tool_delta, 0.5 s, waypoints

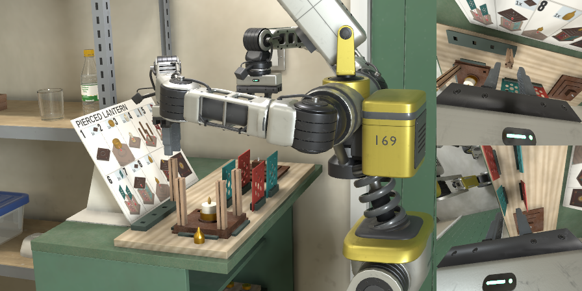R 96 365 1858, 0 100 0, -93 0 37, 29. L -135 420 1791, 0 100 0, 38 0 93, 37. Base. Camera 1440, -1 23 97, 100 4 0

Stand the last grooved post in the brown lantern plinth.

R500500500 L501500580500500500500 B500500500
